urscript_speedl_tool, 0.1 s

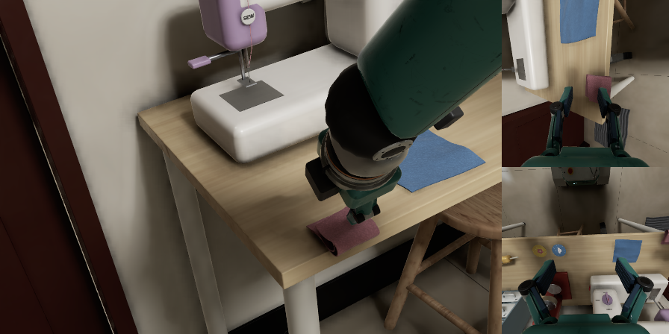R 388 225 681, 0 100 0, -88 0 -47, 96. L 55 394 536, -3 77 64, 36 60 -71, 43. Camera 1214, -7 54 84, 99 13 0

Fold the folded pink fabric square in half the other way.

speedl(in_tool([0.000, 0.000, 0.000, 0.00, 0.00, 0.00]), a=5) # right
rq_move(0) # right
speedl(in_tool([0.020, 0.068, -0.021, 0.51, 0.05, 0.06]), a=5) # left
rq_move(132) # left
